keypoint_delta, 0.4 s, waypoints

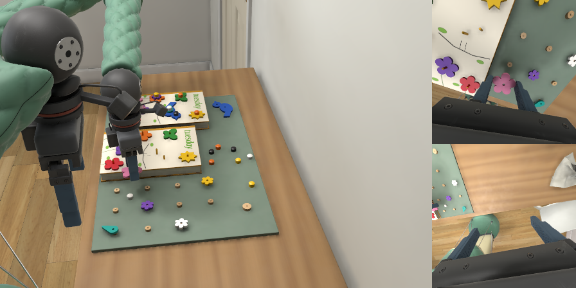R -200 433 535, 0 100 0, 18 0 -98, 110. L -205 702 938, 1 100 0, 30 0 -96, 47. Camera 775, -1 56 83, 100 1 0

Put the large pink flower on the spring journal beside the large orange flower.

R500500500 L450500639488501510510500491
